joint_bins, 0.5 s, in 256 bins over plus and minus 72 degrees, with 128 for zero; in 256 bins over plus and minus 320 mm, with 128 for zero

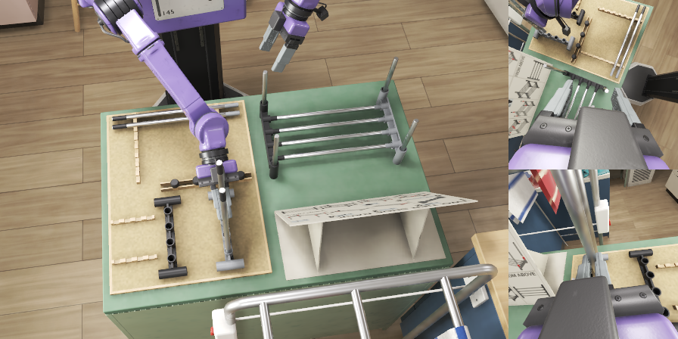R joints 125 -12 24 70 -93 -33 113, 749 -31 161, 86 -2 -51, -3 -100 0, 11. L joints 130 67 81 119 -30 -91 -4, 427 163 304, 21 -46 -86, -98 -12 -17, 74. Torso joints 675. Base. Camera 1274 -91 1357, -46 12 -88, 23 97 1

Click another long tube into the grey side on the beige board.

118 130 130 126 110 123 143 1 128 128 128 128 128 128 128 201 128 128 128 128
